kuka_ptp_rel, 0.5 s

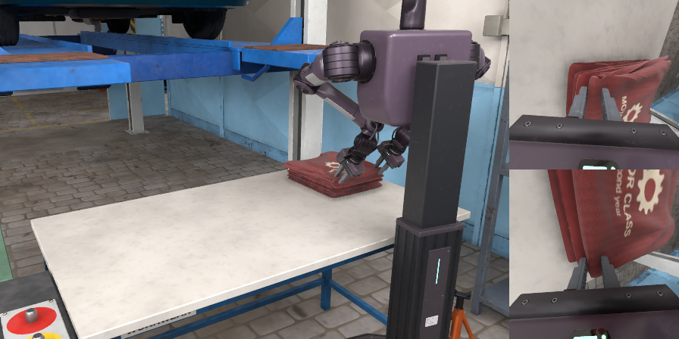R joints 81 53 -140 115 3 -44 -165, 435 -194 83, 59 13 -80, 78 17 60, 22. L joints 77 -6 -129 98 -77 -50 127, 391 18 83, 59 13 -80, 78 16 60, 22. Torso joints 880. Base. Camera -1170 948 681, 90 -33 -30, -35 -94 0

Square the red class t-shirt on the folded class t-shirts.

R: PTP_REL {A1 -0.28, A2 4.26, A3 3.33, A4 3.94, A5 -9.34, A6 0.28, A7 2.57}
L: PTP_REL {A1 0.08, A2 1.48, A3 2.59, A4 3.74, A5 -0.49, A6 3.19, A7 -0.08}
